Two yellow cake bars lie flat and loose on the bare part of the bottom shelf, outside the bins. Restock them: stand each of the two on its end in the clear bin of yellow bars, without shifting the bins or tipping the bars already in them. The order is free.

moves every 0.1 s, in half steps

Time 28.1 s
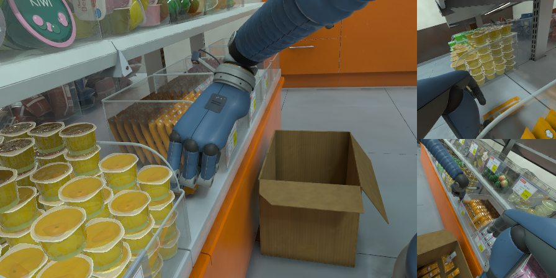C522 R570524524499600500405499468154t526483696i537667698m507668700r478668694e665371552 L480590411476597510543501590028t529463677i530388680m511430619r482435606e555484343

L485504510
hold
L497498500501502502500
hold
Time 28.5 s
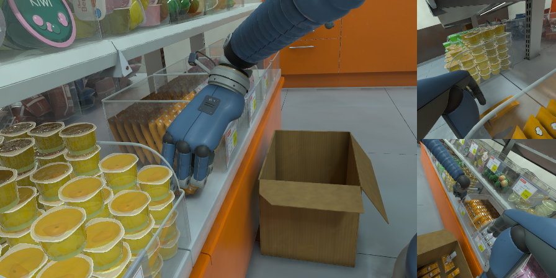C522 R571524524500600500405500468154t526483696i537667698m507668700r478668694e665371552 L478591412477597511546500589028t529463677i530388680m511430619r482435606e555484345

L500496497
hold
hold
L502502499
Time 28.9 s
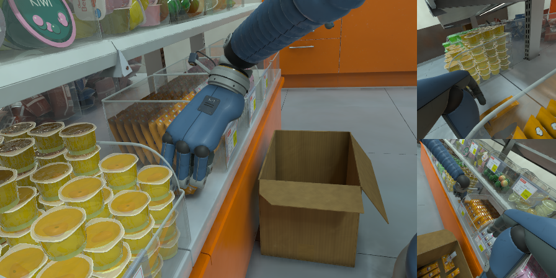C522 R571524524500600500405500468154t526483696i537667698m507668700r478668694e665371552 L478590412477597512546500589028t529463677i530388680m511430619r482435606e555484344

L502506499
L503514498
L503520498
L503522498
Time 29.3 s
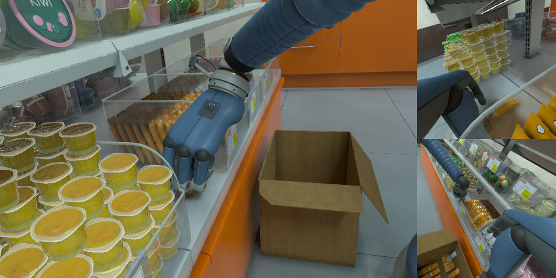C522 R571524524499600500405499468154t526483696i537667698m507668700r478668694e665371552 L478593412477597511546500589028t529463677i530388680m511430619r482435606e556485346

L503520500
L502512499
L502506499
L499500493500498500500
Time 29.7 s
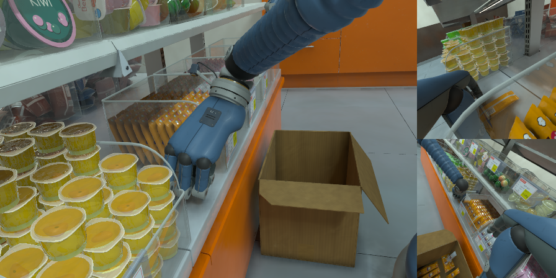C522 R571524524499600500405500468154t526483696i537667698m507668700r478668694e665371552 L478597412477597512546500589028t529463677i530388680m511430619r482435606e558486348

L500498490500496500500
L500496484500492500500
L501496482501492502500
L500496484501492502500
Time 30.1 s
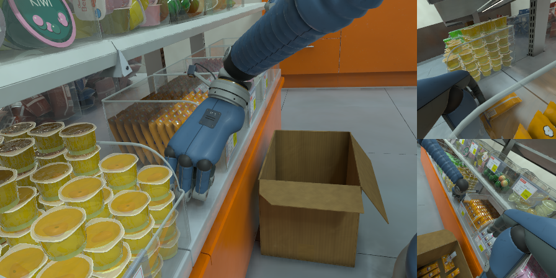C522 R571524524500600500405500468154t526483696i537667698m507668700r478668694e665371552 L478597410476597511542500591028t529463677i530388680m511430619r482435606e558486348

L501496492500494500500
L503496500
L502494503500498500500
L501496502500498500500
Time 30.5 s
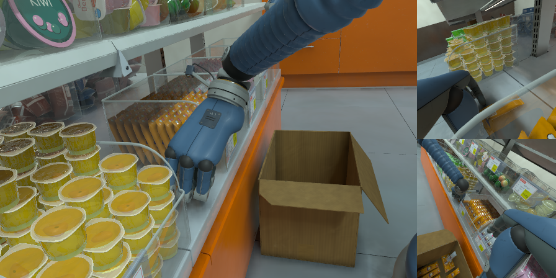C522 R571524524499600500405500468154t526483696i537667698m507668700r478668694e665371552 L478597409476597510540500592028t529463677i530388680m511430619r482435606e558486349

hold
hold
hold
Lt500496499i500504499
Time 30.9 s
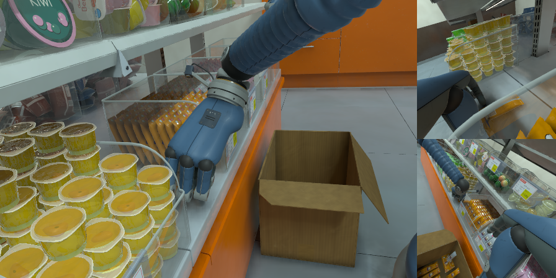C522 R570524524500600500405500468154t526483696i537667698m507668700r478668694e665371552 L478597410476597510539500592028t529463677i530388680m511430619r482435606e558486349

L503498500t500488499i501511499
hold
Lt500489500i501511500
Lt500498500i501505500
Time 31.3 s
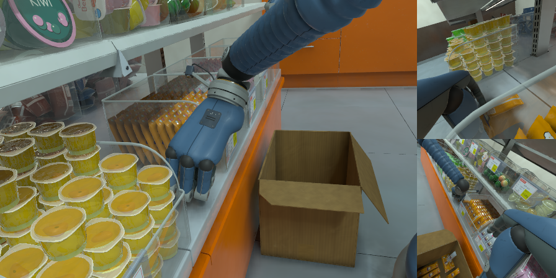C522 R571524524500600500405500468154t526483696i537667698m507668700r478668694e665371552 L478597410476597510539500592009t529450677i532400679m511430619r482435606e559486350

Li501505500
Lt500500499
Lt500497499
Lt500495499
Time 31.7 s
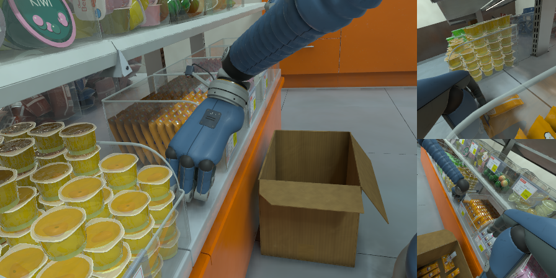C522 R571524524500600500405500468154t526483696i537667698m507668700r478668694e665371552 L478597410476597510539500592008t529450676i532403679m511430619r482435606e559486350

Lt500498499i500504498m500500499r500500499
Lt500498499i500505498m500500495r500500495
Lm500501495
L505492496m500501495r500500495
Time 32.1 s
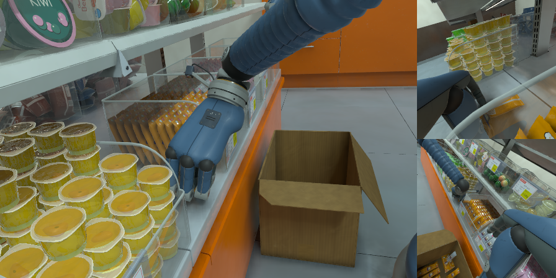C522 R571524524500600500405500468154t526483696i537667698m507668700r478668694e665371552 L478597410476597510539500592005t529449676i532406678m511431615r482435602e559486350

L506488495t500498499m500500495r500500495
L509482493i500502499m500500495r500499496
L511476491500502500500t500498500m500499496r500498497
L519466485498506501500i500502500m500499499r500499499
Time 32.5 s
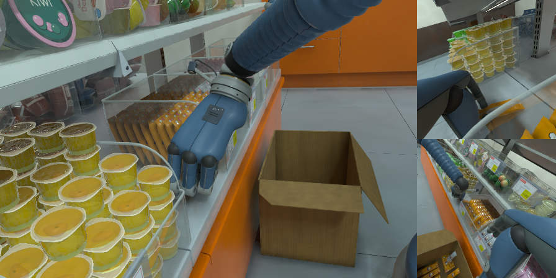C522 R571525524500600500405500468154t526483696i537667698m507668700r478668694e665371553 L479594409475596510540501592004t529448676i532406678m511430609r482434597e557485346

L528456480498510501500t500499500m500499501r500500501e483500450
L541448475496516501500m500500503r500501503
L553442471492522503500m500500504r500501504
L564438468488532504500m500500504
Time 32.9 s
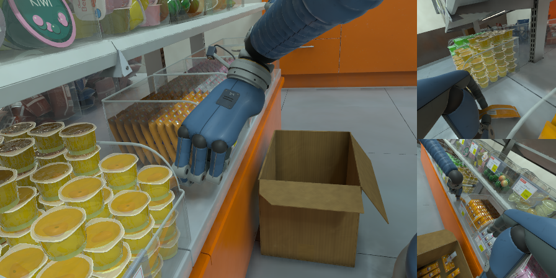C522 R571524524500600500405500468154t526483696i537667698m507668700r478668694e665372553 L487584405473596510550505586005t529449676i532406679m511430612r482435600e553484332

L571436467487538506500m500500504r500500503
L571436467485542504500e478470421
L568434469484546505500m500500502r500500502e479464425
L559436474482550506500m499500502r500501502e479456435
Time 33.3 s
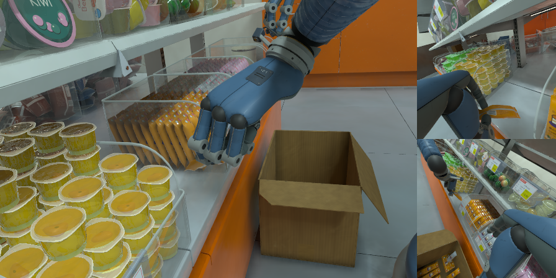C522 R571525524500600500405500468154t526483696i537667698m507668700r478668694e666372553 L500572399471595509572516567005t529449676i532406679m511430616r482435603e548478315

L549436482481556508500i500501500e477446442
L540438489478560507500e476438447
L532440492476562509500m500500501r500500501e476434447
L528440496477564510500
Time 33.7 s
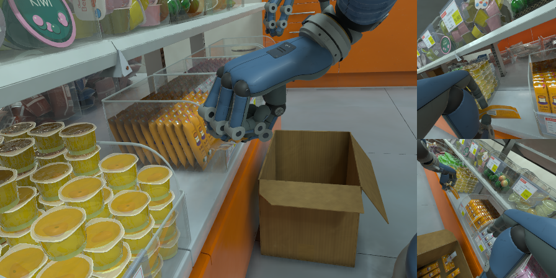C522 R571525524500600500405500468154t526483696i537667698m507668700r478668694e665372553 L507561397467594508590529532005t529449676i532406679m511430617r482436604e544467304

L526440497477566510500
L525442503477566510500
L522446508476566511500e487422454
L519452521474564515500
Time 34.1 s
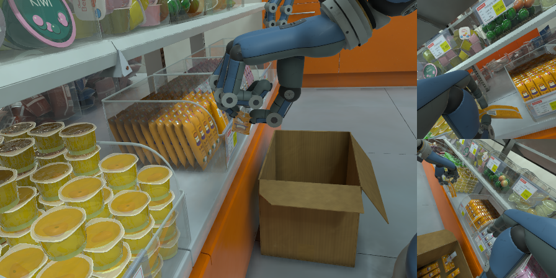C522 R571524524500600500405500468154t526483696i537667698m507668700r478668694e666372553 L511551398463592508592538487005t529449676i532405679m511430617r482436605e541452295

L516460530472562517500
L514468547471560521500
L510476558469558525500e483446536
L508480568467558526500e484450551
